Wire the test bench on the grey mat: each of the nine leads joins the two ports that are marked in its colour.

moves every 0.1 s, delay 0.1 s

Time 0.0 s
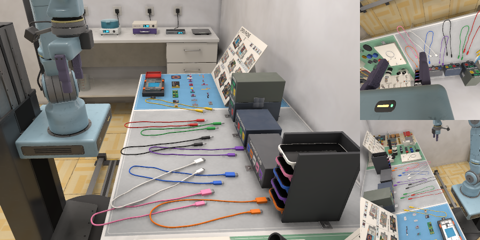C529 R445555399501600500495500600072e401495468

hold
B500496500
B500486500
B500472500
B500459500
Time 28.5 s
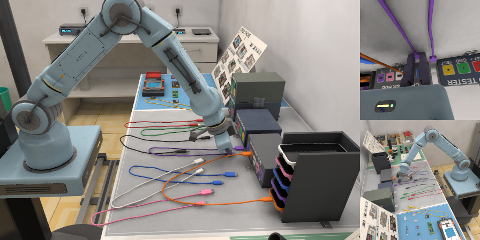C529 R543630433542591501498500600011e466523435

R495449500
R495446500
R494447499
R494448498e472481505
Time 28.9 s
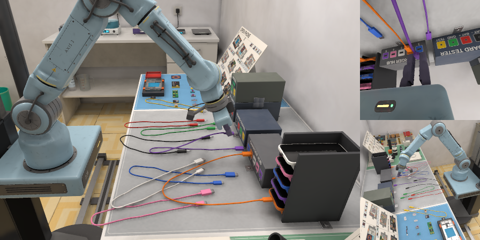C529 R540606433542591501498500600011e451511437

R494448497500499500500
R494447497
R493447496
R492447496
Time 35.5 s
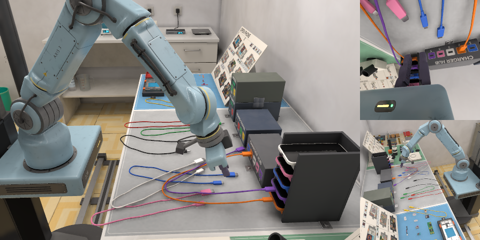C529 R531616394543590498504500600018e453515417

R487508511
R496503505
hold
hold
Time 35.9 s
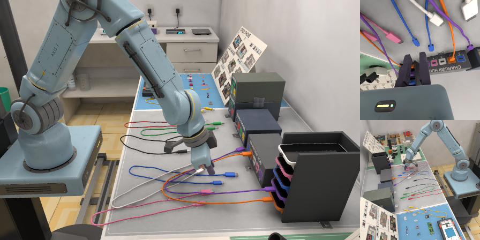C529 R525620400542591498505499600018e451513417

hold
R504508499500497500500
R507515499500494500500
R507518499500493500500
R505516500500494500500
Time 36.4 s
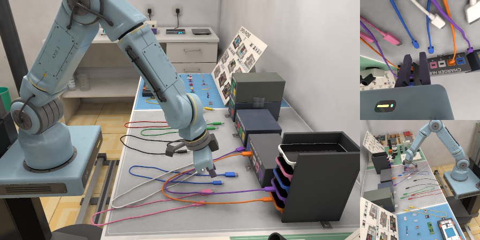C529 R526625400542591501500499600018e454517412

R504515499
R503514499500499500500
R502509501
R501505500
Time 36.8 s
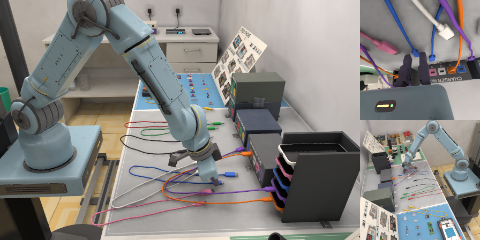C529 R528631400542591502495500600018e457520409

hold
R500501500
R500501500500500500483
hold
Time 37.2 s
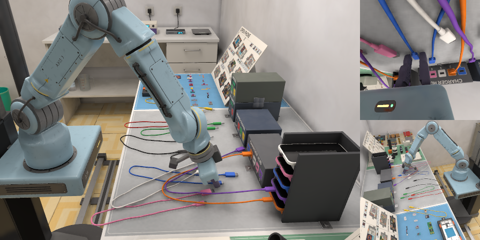C529 R528631400542591502495500600018e458521408

hold
hold
hold
hold
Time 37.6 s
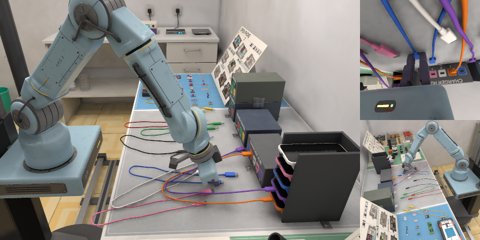C529 R528631400542591502495500600011e458521408

hold
hold
R499490499
R500479496
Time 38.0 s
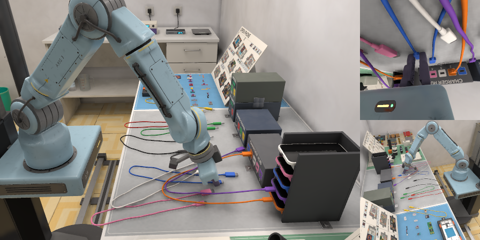C529 R528630400542591502495500600011e457520409

R507471488
R516471480
R523473475
R526477472
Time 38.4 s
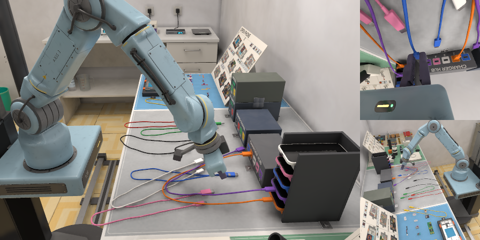C529 R533619393542591502495500600011e454517411

R528480472
R528480472
R524483476
R519486480
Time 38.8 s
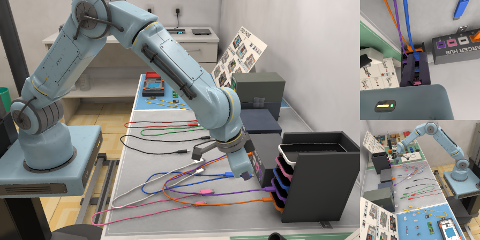C529 R546609381542591503495499600011e460522408

R511492489
hold
R500500500
hold
hold
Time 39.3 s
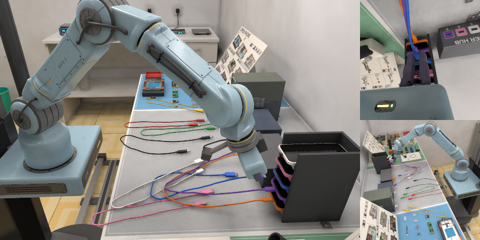C529 R548607378542591503495500600011e461524407

R505499497
R511499494
R512499494
R510499497
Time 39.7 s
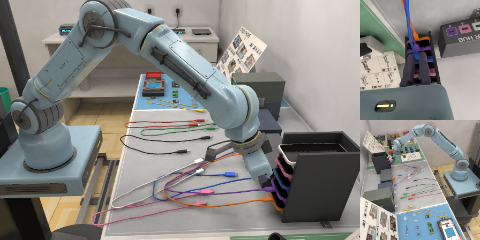C529 R551607376542591503495499600011e462526407

R507500499
R506500500
R506500500
R507500501
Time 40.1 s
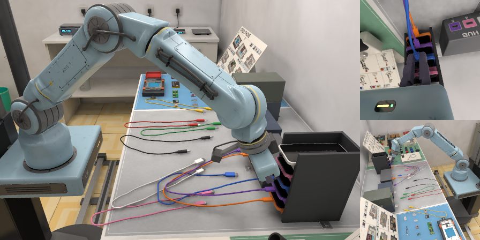C529 R554607376542591503495500600011e465528406

R509500501
R509500501499500499500
R507500501
hold
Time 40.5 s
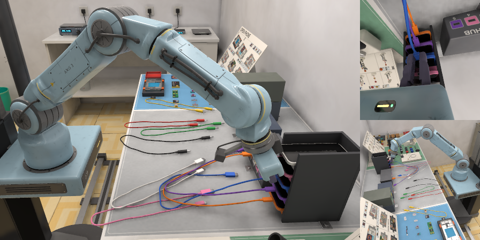C529 R556607376541591502495500600011e467530407

R503500501
R500500500
hold
R500500501
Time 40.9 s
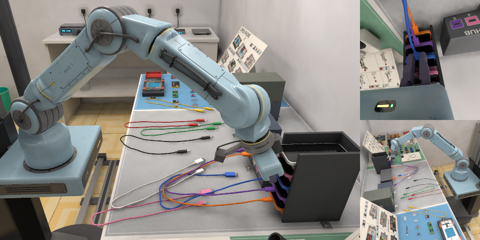C529 R556607376542591502495500600011e466530407

hold
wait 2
R500500500500500500510
R500500500500500500507
hold
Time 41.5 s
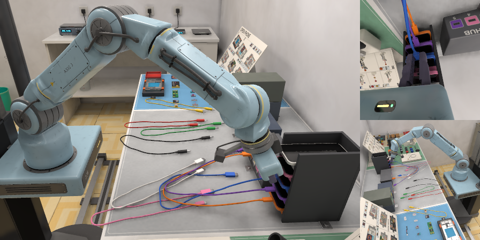C529 R556607376542591502495500600016e466529407

hold
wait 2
R494489501
R486480502
R472484503500498500500
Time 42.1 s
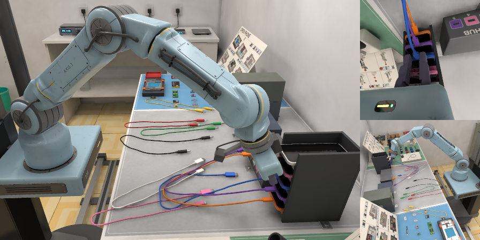C529 R555605376542591502495500600018e465528407

R462498503500496500500
R456510502500494500500
R456518503500492500500e475484492
R459522503501491501500
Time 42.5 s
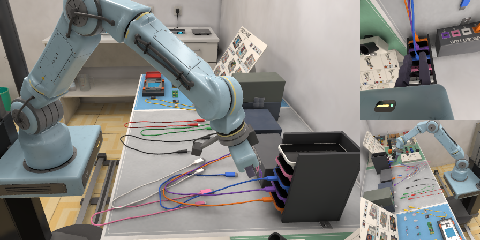C529 R540603377543590504490501599018e454518406

R459524504501492501500
R459524502500493500500
R460524503500494500500
R465520502501496500500
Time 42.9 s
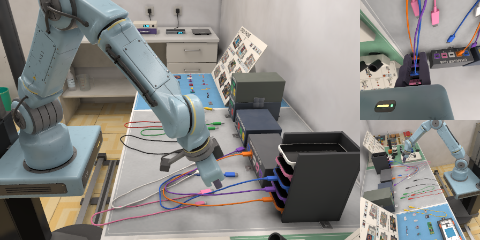C529 R520615378542590509477501597018e443514398

R471517502
R485510502
R495504501
R500500500
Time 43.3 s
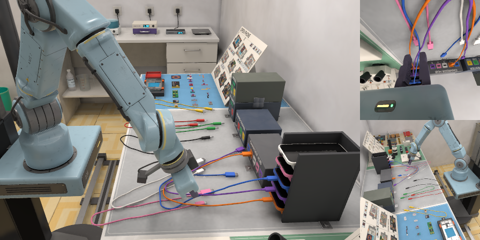C529 R510620379541590511475500597018e439514394

hold
hold
hold
R505501494499500500482
R509502489
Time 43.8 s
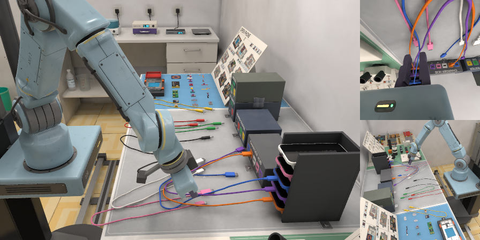C529 R510620379541590511475500597018e439514394

R508508492
R505512498
R503514501
R502513502
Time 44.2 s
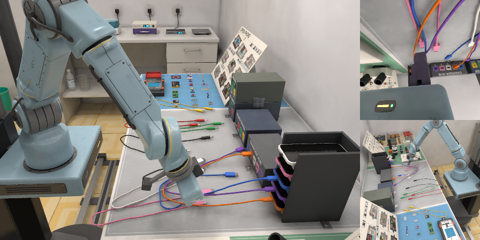C529 R514625376541591510475500597000e442517391

R501510505
R501507507
R501505506
R501505504501500500522
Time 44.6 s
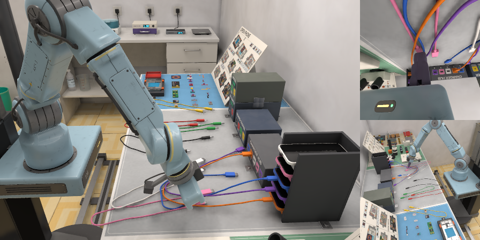C529 R514628378541591510475500597000e444519390

R500504503
R499502502
R499500503
R500500503
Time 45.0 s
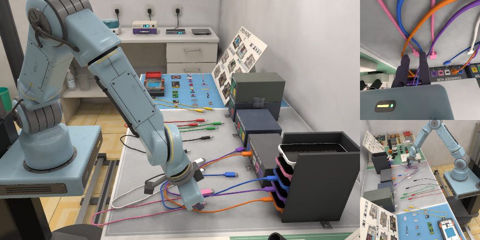C529 R514630380541590511475500597022e444520390

R500501502
R500502501
R501503500
R501504500
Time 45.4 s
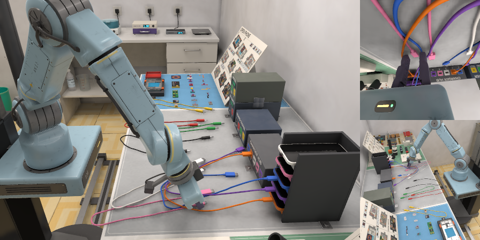C529 R514630380541590511475500597022e444520390

R501504501
R500504501
hold
hold
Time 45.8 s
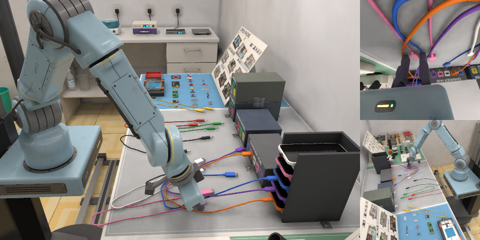C529 R514631380541590511475500597022e445520389

R500503500500500500478
hold
hold
hold
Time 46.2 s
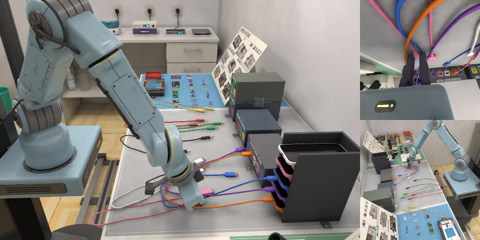C529 R514631380542590511475500597012e445520389

hold
hold
hold
hold
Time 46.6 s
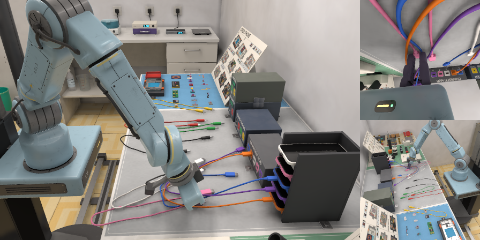C529 R514631380542590511475500597011e445520389

R499495492
R498484485
R498468485500502500500
R501458491500505500500
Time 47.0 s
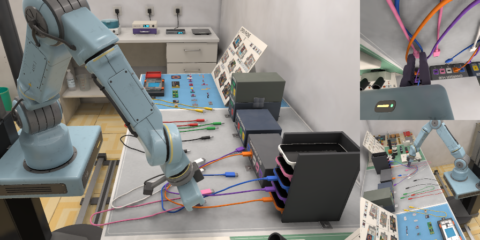C529 R514626376542590511475500597011e443519389

R515458497500506500500
R530464500500507500500
R540473502500507500500
R545476503499508500500
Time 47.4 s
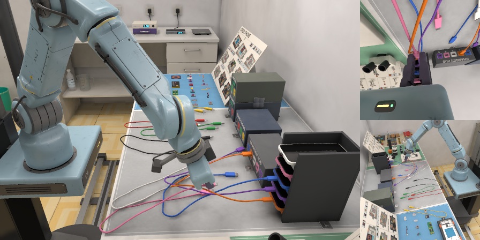C529 R525608375543590507486499599011e444513402

R546480503499507500500
R545483504500506500500
R541485504
R533488504
